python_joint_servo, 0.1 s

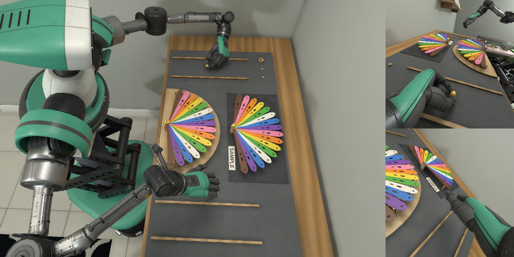R joints 39 86 -19 127 79 -64 21, 470 -280 925, -1 0 -100, 94 34 -1, 0, tips 65 96 80, 23 80 105, 4 84 111, -14 79 106, -32 69 91. L joints 82 46 -71 34 129 -106 -55, 514 349 833, -61 -35 -71, -49 87 -1, 4, tips 15 -33 124, 16 -59 125, 7 -44 70, -10 -41 62, -21 -40 57. Torso joints 176. Base. Camera 478 -575 1768, -2 52 -85, 100 3 -1
right.servo_j([0.685, 1.496, -0.336, 2.222, 1.385, -1.124, 0.373])
right.gripper.move(0.000)
right.move_thumb(0.065, 0.096, 0.080)
right.move_index(0.023, 0.080, 0.105)
right.move_middle(0.004, 0.084, 0.111)
right.move_ring(-0.014, 0.079, 0.106)
right.move_little(-0.032, 0.069, 0.091)
left.servo_j([1.431, 0.800, -1.241, 0.591, 2.252, -1.851, -0.957])
left.gripper.move(0.004)
left.move_thumb(0.015, -0.033, 0.124)
left.move_index(0.016, -0.059, 0.125)
left.move_middle(0.007, -0.044, 0.070)
left.move_ring(-0.010, -0.041, 0.062)
left.move_little(-0.021, -0.040, 0.057)
torso.move(0.176)
base.move(0.000, 0.000, 0.000)

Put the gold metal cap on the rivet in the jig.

right.move_ring(-0.013, 0.079, 0.106)
left.servo_j([1.426, 0.806, -1.240, 0.601, 2.253, -1.846, -0.956])
left.gripper.move(0.000)
left.move_thumb(0.016, -0.035, 0.124)
left.move_index(0.017, -0.056, 0.125)
